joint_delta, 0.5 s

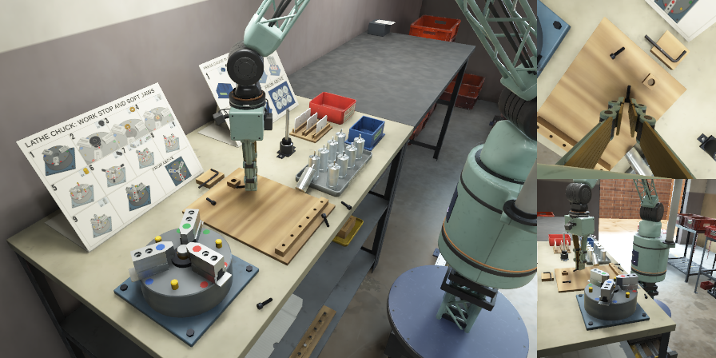R joints -36 39 108 0 35 4, 624 430 61, -2 -1 -100, 53 -85 0, 11. Torso joints 77. Base. Camera 94 1133 701, 45 -67 -58, -83 -56 1

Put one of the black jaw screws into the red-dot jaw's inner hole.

R477596247621894669489 B500500500
